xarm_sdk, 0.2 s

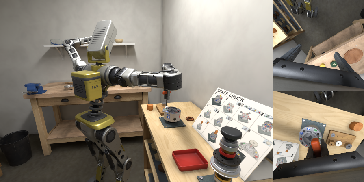R 313 -371 177, 2 -1 -100, 32 95 0, 15. L 331 316 410, 0 0 -100, 0 100 0, 110. Base. Camera -552 -799 509, 74 60 -28, 62 -78 -3
right.set_servo_cartesian([312.9, -370.8, 176.6, -179.8, 1.2, 161.6])
right.set_gripper_position(116)
left.set_servo_cartesian([331.4, 315.6, 410.5, -180.0, 0.0, -179.9])
left.set_gripper_position(850)
base.move(0.0, 0.0, 0.0)

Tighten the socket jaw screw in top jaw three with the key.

right.set_servo_cartesian([312.7, -369.9, 179.0, -180.0, 1.3, 191.1])
right.set_gripper_position(0)
left.set_servo_cartesian([331.3, 315.7, 410.4, -180.0, 0.0, -179.9])
